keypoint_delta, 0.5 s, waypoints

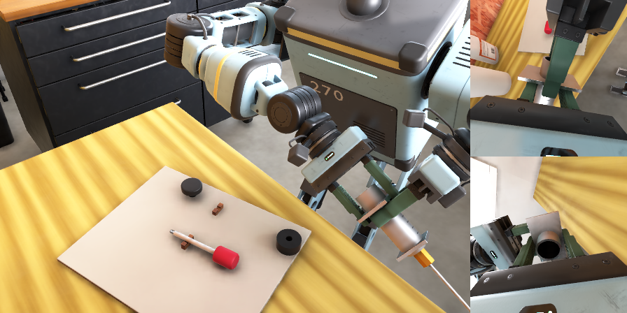R 221 475 453, 60 43 -67, -64 76 -8, 52. L 226 483 444, -65 75 -10, 45 49 74, 38. Base. Camera 648, 0 63 77, 100 1 0

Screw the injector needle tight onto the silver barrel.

R499500501511487501491511498 L500500500495495494504505508
